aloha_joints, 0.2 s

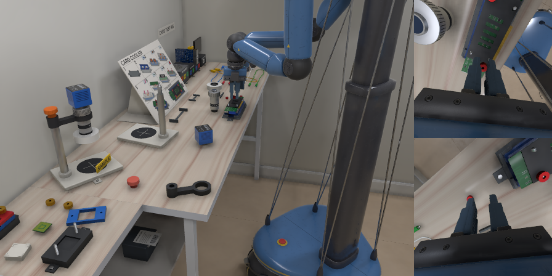R joints -38 27 59 0 -87 21, 484 94 65, 0 -1 -100, -28 96 0, 24. L joints 3 -13 115 -1 -101 138, 352 230 95, 1 1 -100, -63 -78 -2, 13. Torso joints 839. Base. Camera -806 1163 646, 74 -50 -45, -57 -82 -2
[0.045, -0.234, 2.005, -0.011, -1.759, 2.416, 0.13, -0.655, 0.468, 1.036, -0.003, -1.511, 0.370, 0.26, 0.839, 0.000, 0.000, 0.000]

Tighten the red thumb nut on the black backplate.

[0.025, -0.253, 1.985, 0.000, -1.734, 2.482, 0.00, -0.637, 0.466, 1.030, -0.004, -1.501, 0.195, 0.26, 0.839, 0.000, 0.000, 0.000]
